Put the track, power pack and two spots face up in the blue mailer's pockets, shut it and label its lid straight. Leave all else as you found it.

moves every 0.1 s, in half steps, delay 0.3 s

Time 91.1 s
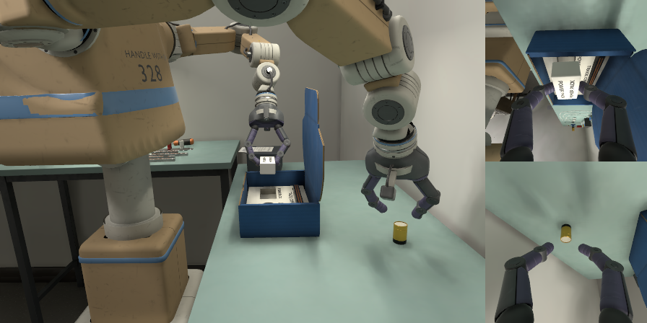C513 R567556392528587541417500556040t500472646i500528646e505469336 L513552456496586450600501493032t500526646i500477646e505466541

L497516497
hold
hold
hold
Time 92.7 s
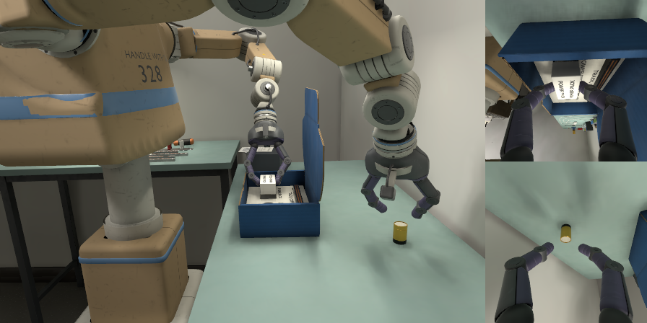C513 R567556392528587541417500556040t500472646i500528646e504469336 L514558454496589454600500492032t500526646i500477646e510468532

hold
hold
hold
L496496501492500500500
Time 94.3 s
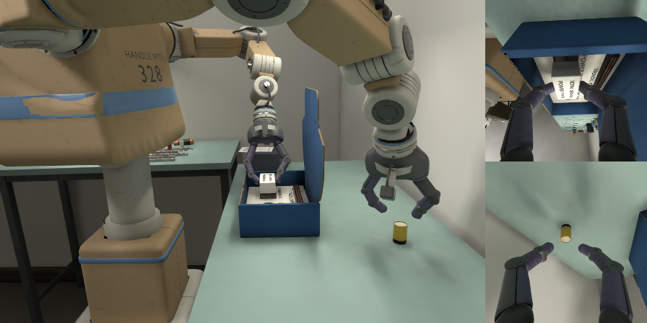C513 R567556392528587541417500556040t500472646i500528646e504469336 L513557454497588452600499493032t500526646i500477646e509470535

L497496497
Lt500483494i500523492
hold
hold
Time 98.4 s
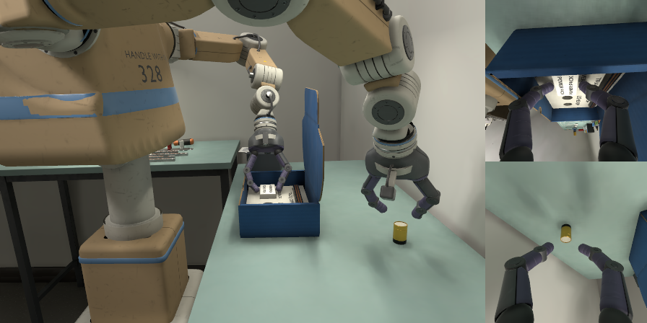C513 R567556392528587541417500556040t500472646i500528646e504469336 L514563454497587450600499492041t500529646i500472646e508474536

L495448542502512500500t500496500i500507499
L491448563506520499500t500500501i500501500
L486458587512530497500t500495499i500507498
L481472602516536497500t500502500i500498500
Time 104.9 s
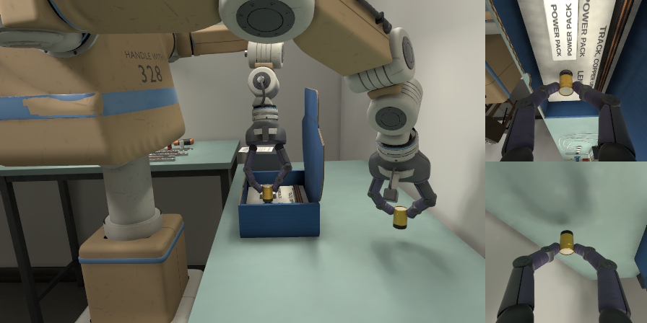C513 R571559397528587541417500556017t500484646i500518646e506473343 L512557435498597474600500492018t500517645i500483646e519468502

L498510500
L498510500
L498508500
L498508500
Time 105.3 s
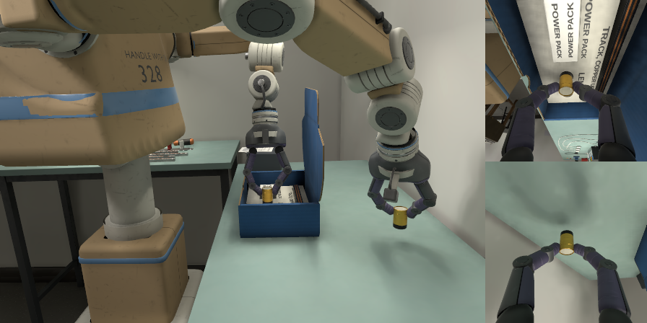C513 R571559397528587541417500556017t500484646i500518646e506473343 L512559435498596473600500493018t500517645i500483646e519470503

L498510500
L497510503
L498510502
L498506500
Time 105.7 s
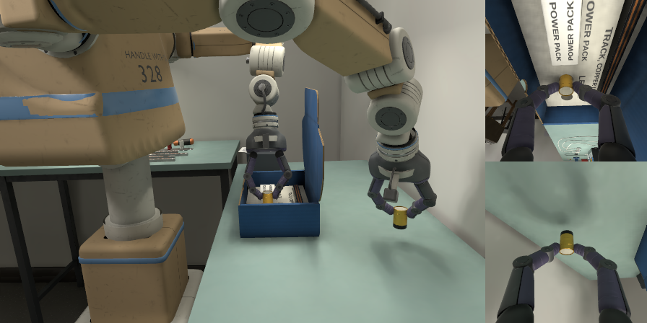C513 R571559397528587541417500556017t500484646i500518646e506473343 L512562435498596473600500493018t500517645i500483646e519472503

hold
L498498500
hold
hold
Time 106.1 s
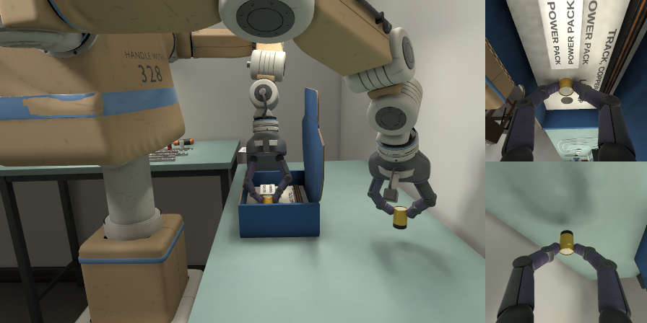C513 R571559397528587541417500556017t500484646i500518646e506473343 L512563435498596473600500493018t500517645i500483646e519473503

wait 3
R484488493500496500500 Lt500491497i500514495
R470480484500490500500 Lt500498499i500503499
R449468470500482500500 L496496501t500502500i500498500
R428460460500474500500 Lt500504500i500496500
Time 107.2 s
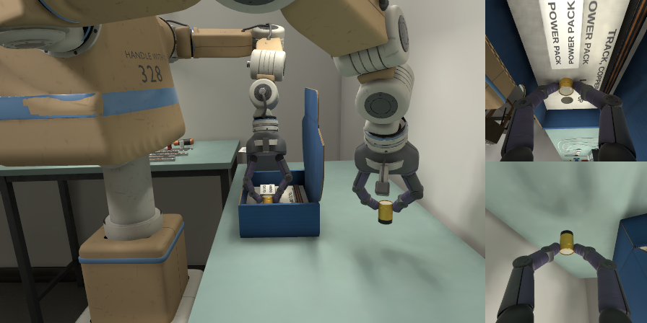C513 R557551389521587545409501541017t500484646i500518646e501465327 L512563435498596473600500493025t500521645i500480646e519473503

R398474446500468502500e446470440 L500452510506500499500i500498500
R405480451500472502500e447484446 L500434520512500497500t500497501i500504501
R428488462498478502500e461496459 L501424535524502499500
R452492476498486502500 L502426549535502499500t500496500i500504500
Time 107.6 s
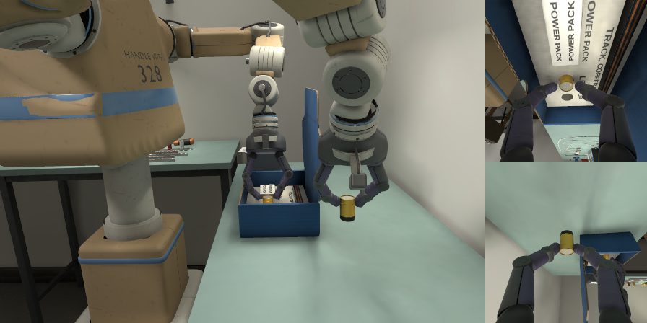C513 R533544376509586549401501517017t500484646i500518646e489457311 L512557437499597475600499493029t500523645i500478646e519469503

R477496489500492502500 L504444548535500499500t500499499
L502466538524500499500t500494498i500508497e490454473
L501484522514500499500t500498500i500502500e492468481
L498492511t500495499i500508498e496486491
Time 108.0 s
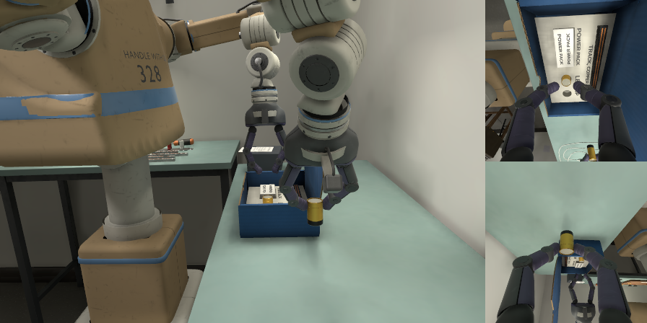C513 R525543371505587550400501508017t500484646i500518646e482457304 L513545444500600493600500492021t500519646i500482647e517455498

R497496503 Lt500491497i500515495
Lt500499500i500503499
Lt500503502i500494502 B499501500
Li500490504 B493507500
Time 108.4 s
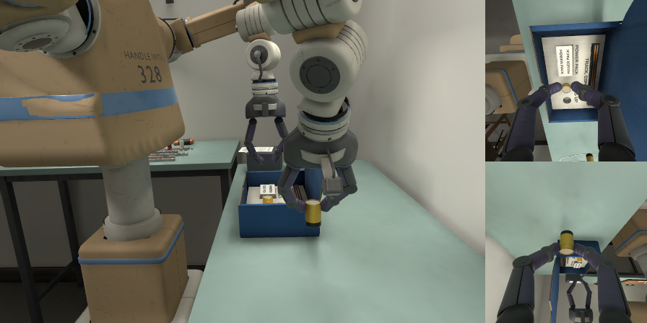C513 R525543371504587550400500508017t500484646i500518646e482457304 L513543447500600500600500492007t500513644i500490644e516451496

B483517500
B473528500
B467534501
B466534501
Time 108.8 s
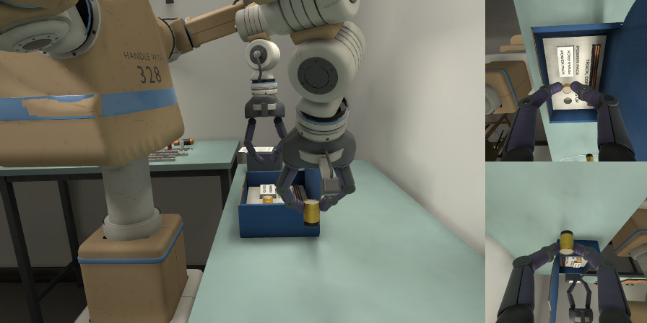C513 R523544373504586550400500508017t500484646i500518646e479457307 L511543450500600500600500492014t500516646i500485646e514451499

B472529500
B482519500
hold
R503500495500500500500
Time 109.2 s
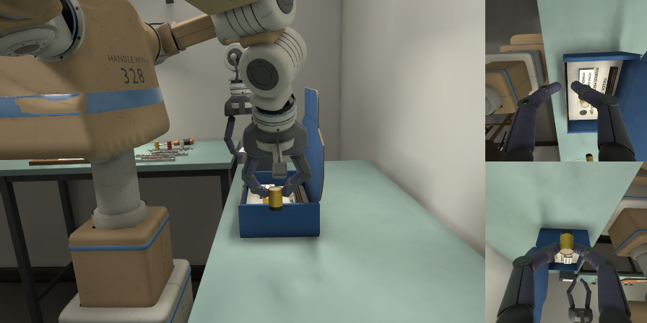C513 R510543389504587550400500508017t500484646i500518646e468457322 L498543466500600499600499492015t500516646i500485647e502451513

hold
hold
hold
hold
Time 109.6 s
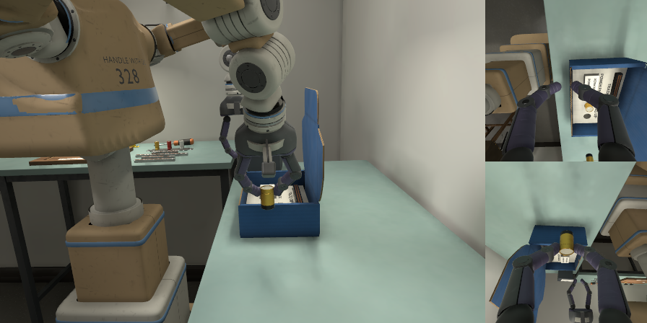C513 R509544390504587550400500508017t500484646i500518646e467457324 L498543466500600500600500492015t500516646i500485647e500451515

hold
hold
R498498500
hold
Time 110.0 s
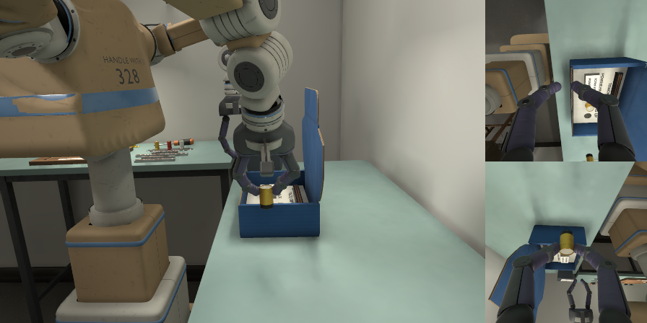C513 R509543391504587550400500508017t500484646i500518646e466457324 L497543467500600500600500492015t500516646i500485647e500451516

R497496505 L498496502
R498494517 L508488507
R499494531 L521476510502502500500
R500492557500502500500 L541456520502504502500e486456511
R501492582 L559440528e479442517
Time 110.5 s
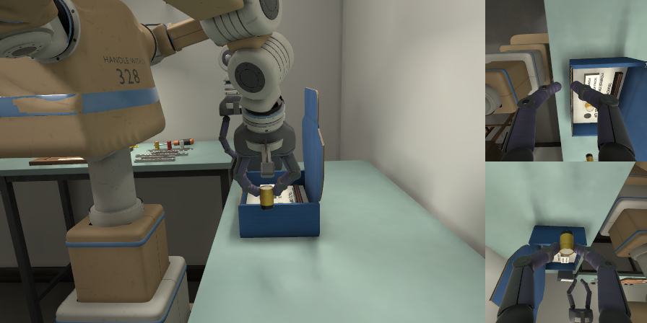C513 R509543391504587550400500508017t500484646i500518646e467457324 L497543467500600500600500492015t500516646i500485647e500451516

R503502600 L578426538500500502500e478446523
R504516604 L587424545
R507534589 L597426542
R506546566 L600436536500498500500
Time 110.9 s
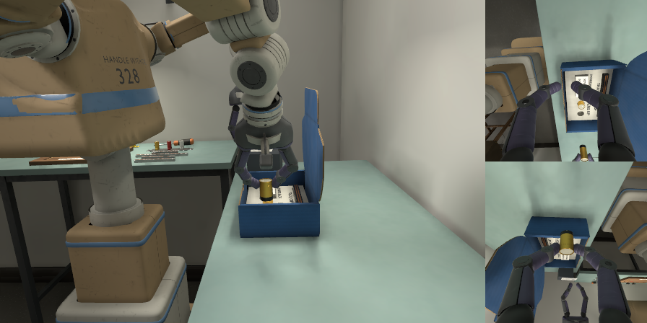C513 R509542403504587550400500508017t500484646i500518646e474457332 L507534471499600501600501491015t500516646i500485647e496441520

R501550541500498500500 L598454518500498498500
R498542519 L586474502500498498500
R497530505 L563492490499498496500
R498518500 L542504485
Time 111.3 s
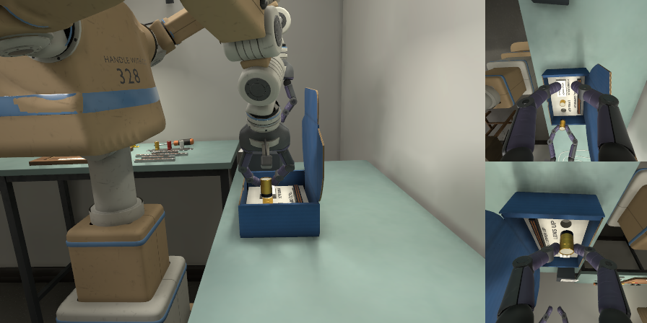C513 R511550420504587549400500508017t500484646i500518646e483463344 L528520479498600500600502492015t500516646i500485647e494436518

L518506490501500496500
hold
Rt500515494i500475489
L497498503
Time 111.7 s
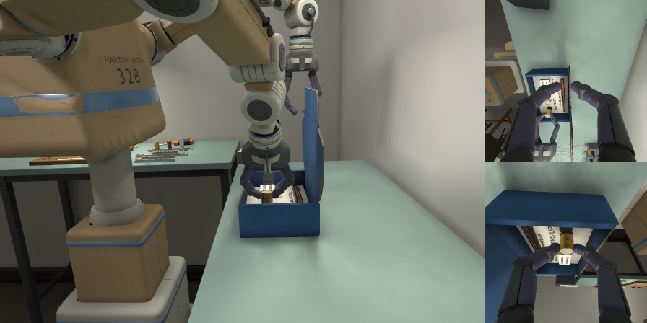C513 R511557421503587550400500507017t500484646i500518646e484467345 L540519477499600500600501493015t500516646i500485647e495439508

R498498500
hold
hold
hold
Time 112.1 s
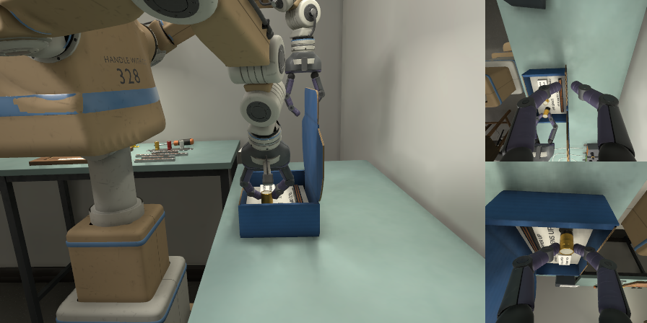C513 R511556421504587550400500507017t500483646i500517646e484467345 L541519477500600500600500493015t500516646i500485647e495439508

hold
L495500503
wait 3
R498498500
R500502502
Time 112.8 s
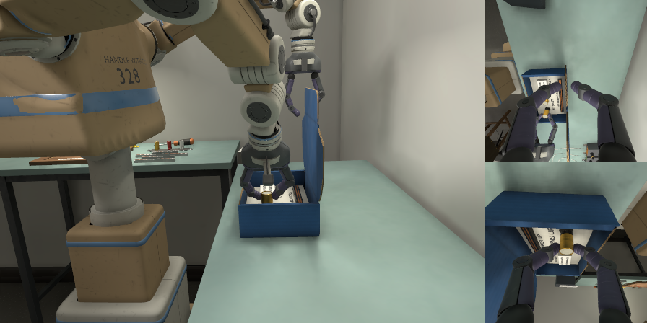C513 R511557421504587550400500507017t500483646i500517646e484467345 L540519477500600500600500493015t500516646i500485647e495439509

R500506502498502500500
R500508502
R498508502
R498510500
R496510501
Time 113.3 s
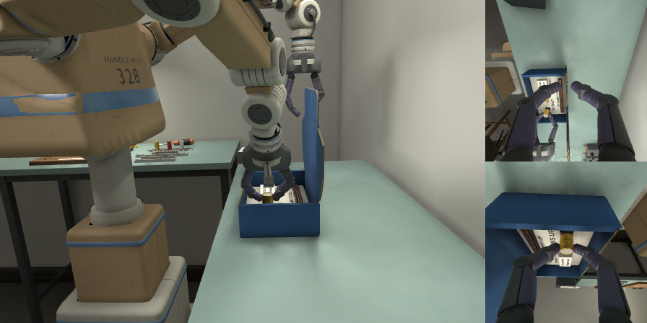C513 R511558421504587549400500508017t500483646i500517646e485468346 L540519477500600500600500493015t500516646i500485647e495439508

R498510500
R498508500
R498510500
R498510500
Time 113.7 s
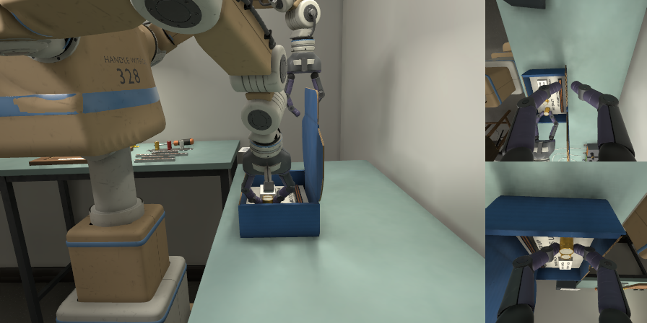C513 R511561421504587549400500508017t500483646i500517646e485469346 L540519477500600500600500493015t500516646i500485647e495439509

R498508500
R496504501
hold
hold
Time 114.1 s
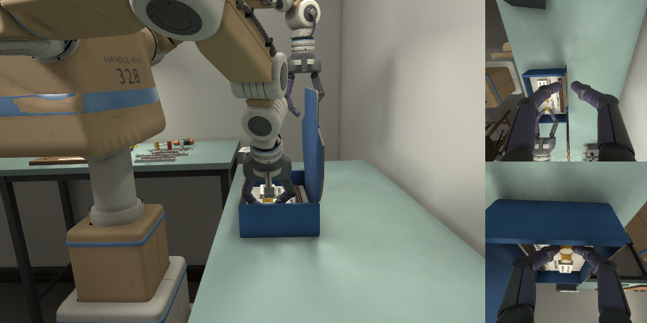C513 R511563421504587549400500508017t500483646i500517646e485471346 L540519477500600500600500493015t500516646i500485647e495439509

hold
Rt500508497i500487495
Rt500499500i500499500
Rt500498500i500502500
R498498502t500496500i500504500
Rt500496500i500504500e504496507
hold
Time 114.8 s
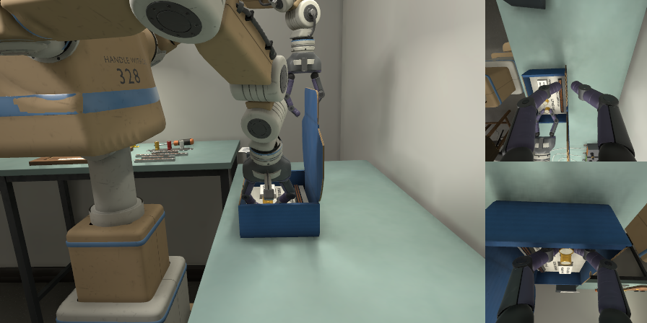C513 R511563421504587549400500508020t500482646i500518646e485471346 L540519477500600500600500493015t500516646i500485647e495439509

hold
Rt500498500
hold
hold
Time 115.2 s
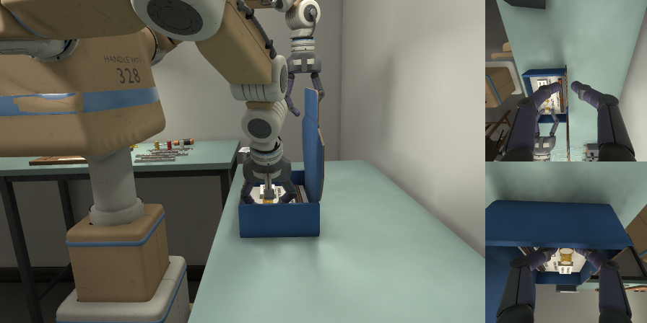C513 R511563421504587549400500508028t500478646i500522647e485471347 L540519477500600500600500493015t500516646i500485647e495439509

R498498500
hold
R498494500
R498486500
R498468498
R499450494498500502500
R503430485495500507500t500505500i500495500
R504414472490500510500
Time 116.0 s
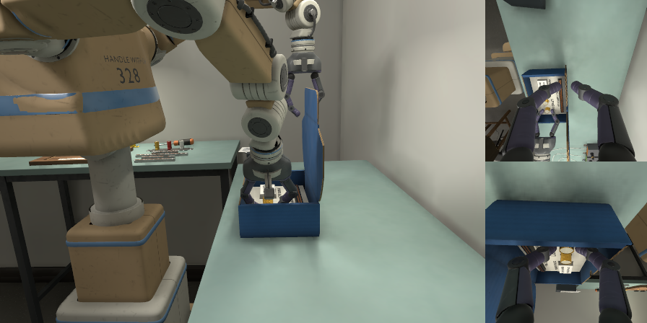C513 R511562421504587549400500508029t500476646i500522647e485469346 L540519477500600500600500493015t500516646i500485647e495439509

R506402460486502511500i500495500
R507394447484502510500t500501500i500499500e479418498
R511392438480502504500t500505499i500492498e473414500
R516394433477504499500t500502500i500498500e471416506
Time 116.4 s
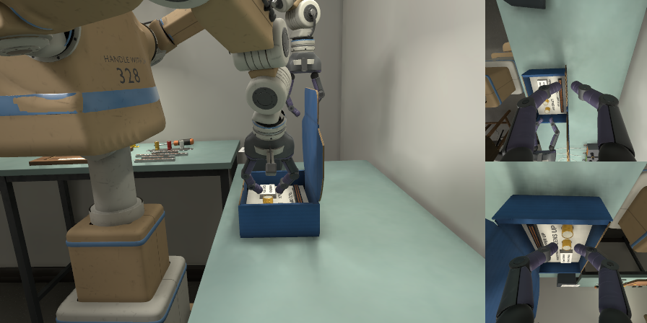C513 R512545416499590544401495509021t500481646i500518647e483457344 L540519477500600500600500493015t500516646i500485647e495439509

R530404438472502496500t500505498i500492497e480422531
R547422453467500497500t500499501i500501501
R565446472462498496500t500499501i500502501 L497498503
R574472492461496498500
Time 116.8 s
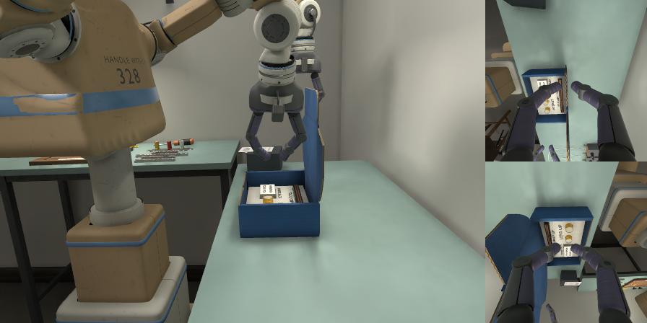C513 R515527404500595532401495512014t500484645i500514646e476440345 L540519477500600500600500493015t500516646i500485647e495439508

R567492508467494499500
R552502515475494499500
R529504512485496499500
R510502506
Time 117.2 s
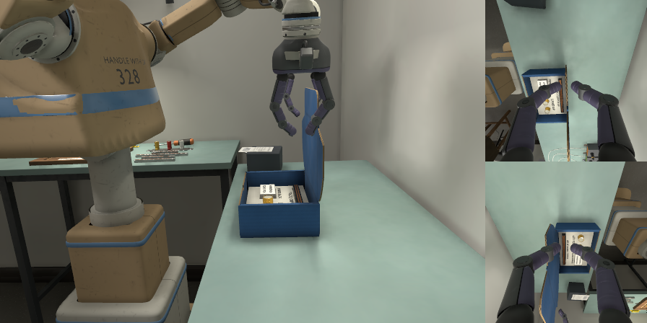C513 R530518398500600506401500510016t500483646i500515647e481434367 L540519477500600500600500493015t500516646i500485647e495439508

hold
hold
hold
R498504498t500503499i500497499 L494502501t500497499i500504499
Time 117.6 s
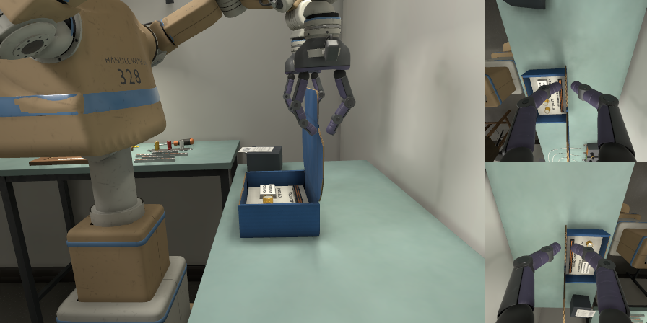C513 R534519400500600500400500508016t500483646i500516647e483435376 L540519477500600500600500493015t500516646i500485647e495439509

R496510499500498500500t500507498i500491497 L494508501t500493498i500509497
R496518499t500503499i500497499 L494516499498500498500t500497499i500504499
R494524499500498498500t500505498i500493497 L494524499t500496501i500504501
R494528501t500502501i500499502 L494528501500500498500t500498501
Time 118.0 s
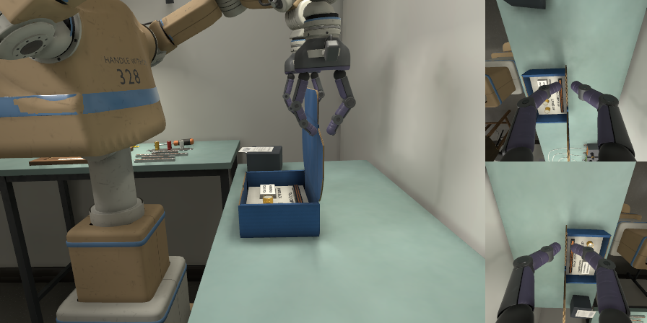C513 R535520400500600500400500508011t500486646i500513646e483436376 L540520477500600500600500493010t500514645i500487646e495439509

R496528501e514528497 L494526501t500497501i500503501
R498522500t500501501i500500502e514528499 L494520499t500497500i500505500
R496514499t500504501i500496501e510522500 L496514499500498500500t500498499i500503499
R494506499500506500500i500495500 L494506501500492500500t500495497i500508496
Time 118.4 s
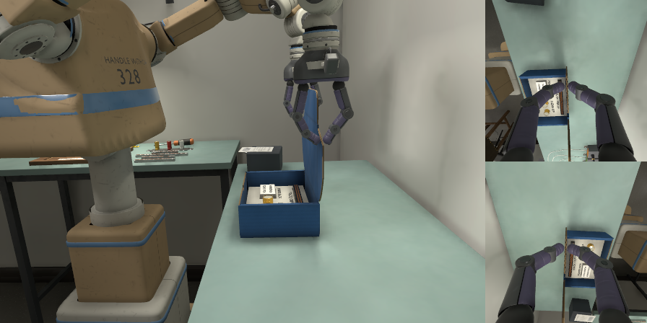C513 R534526400501600500400501507003t500490645i500510646e485439374 L540526477501600500600499492003t500510646i500491647e497442511

R492502500500516500500t500504500i500500499 L492502502500484500500t500491495i500513493
R488498503500530500500t500502498i500495497 L488500501500472500500t500490495i500514492
R484500503500542500500t500506496i500489494 L484500499500458500500i500514493
R481498506500548500500t500509495i500482492 L481498498500450500500e501502506
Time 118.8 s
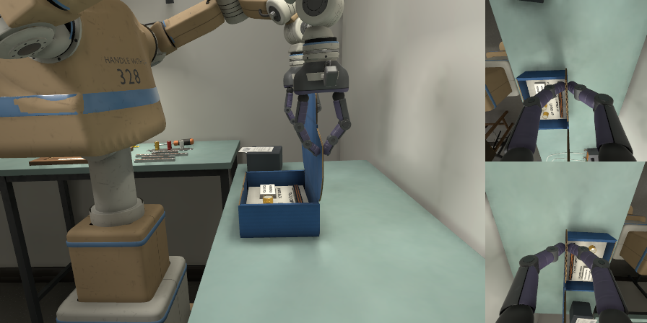C513 R534528400501600500400501510000t500492647i500508648e486442373 L539528477501600500600499496000t500509646i500493646e497444512

R479498507502554500500t500510495i500484493 L479498496498446500500e499496504
R480498511502554500500 L478498494498446500500e500498502
R478498513502556500500i500486493 L477498491498444500500
R479496517500554500500e501500504 L477498487500446500500e499498494
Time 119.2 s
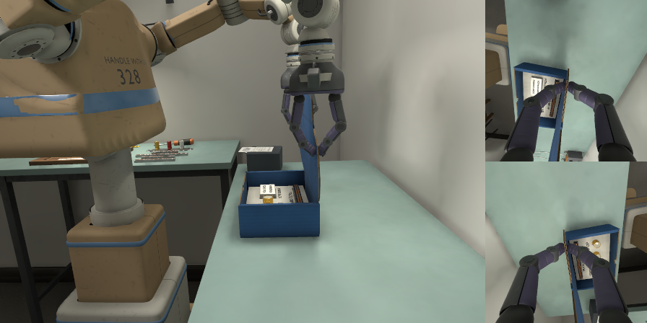C513 R532528400501600499408501539000t500492646i500507646e486443371 L537528476501600500597499526000t500508645i500494646e497444514

R478498521502550500500t500508496i500490495e500498508 L476498483498450500500t500492497i500510496e500498490
R477498527502546500500t500503499i500497499e499496513 L475498477498454500500t500497499i500503499e499498488
R478498531502540500500t500499500i500502500e499496516 L474500475498460500500t500501500i500498500e499498484
R481498535502532500500t500497500i500504500 L475500469500468500500t500503500i500496500
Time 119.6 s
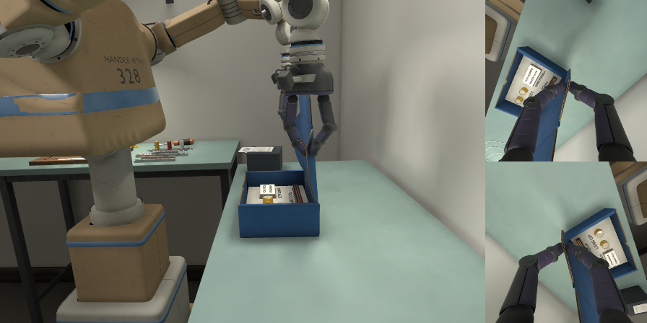C513 R528528402501600499430501571000t500491646i500506646e486443369 L533528475501600500580499560000t500509645i500495645e497443515

R482498539500526500500t500496499i500506500 L476500464500474500500t500504499i500494500
R484498540500520502500t500494499i500510501 L479498461498482500500t500506499i500490501
R488498539502514502500t500496498 L482496465498486500500t500504499
R492498530502506500500i500506501 L486496472t500502499i500494501
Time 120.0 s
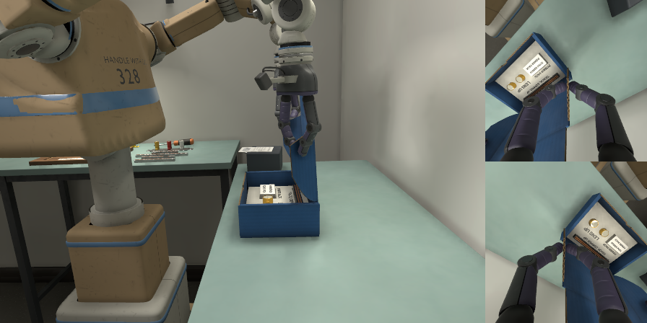C513 R524529408502600499453501588008t500483647i500508646e486442372 L528528469501600500559499581008t500516647i500492645e497442512

R494498520t500502498i500503500 L490498482
R495494507500496500500t500505498 L494494493498504500500t500496498i500498500
R496490499500490500500t500506498i500501500 L497490503500510500500
R495482487500480500500t500507498 L499482515500520500500t500494499
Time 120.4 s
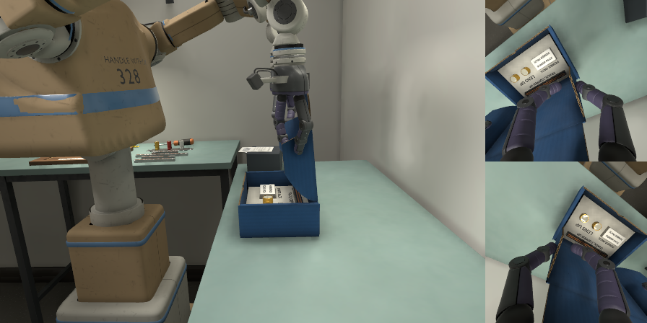C513 R523529414501600499459501591023t500476646i500516647e487443375 L526528464501600500553499585023t500524647i500484646e497443508

R495476478502470500500t500507499 L498476521500530500500t500494499
R496468474502460500500t500507499 L500468527498540500500t500494499
R498462474502452498500 L502464528498548498500t500495499
R501462475507450494500 L504464526491550496500t500496499
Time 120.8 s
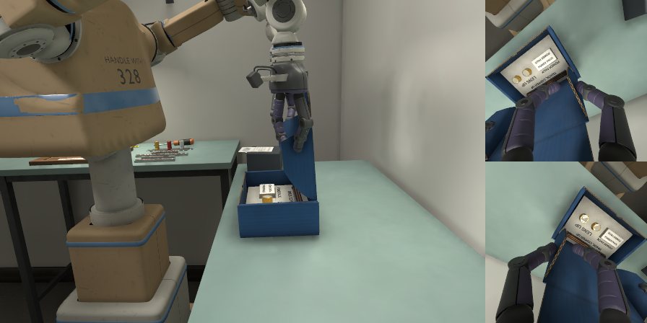C513 R522527412501600500451501587022t500479645i500517646e485441373 L526526466501600500561499579023t500522646i500483646e496441511

R502466479514450491500t500503500 L507466521484550493500
R504472483524454487500t500500501 L507472515475546489500t500500501
R507476486531458483500t500498501 L509476512466542487500t500501501
R508480488537460482500t500497501 L508478510461540488500
